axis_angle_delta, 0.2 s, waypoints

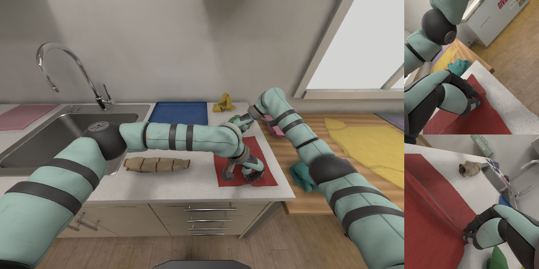R 595 -157 944, 0 3 -100, -2 100 3, 0, tips 13 37 103, 18 46 105, 3 44 103. L 388 -161 945, 0 -3 -100, -2 100 -3, 0, tips 14 -37 102, 18 -47 105, 3 -46 104. Base. Head 0 35. Camera 154 -1 1364, 73 0 -68, 0 -100 0

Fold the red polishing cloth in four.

right position: 0.1 -0.2 1.3; thumb: 0.4 2.6 -1.4; index: -0.2 -2.0 -1.0; middle: 0.1 -0.5 -0.3
left position: -0.1 -0.2 1.2; rotation: 0.45 0.53 -0.71 0.1; thumb: 0.2 -2.5 -1.4; index: -0.2 1.9 -0.9; middle: 0.0 0.8 -0.4
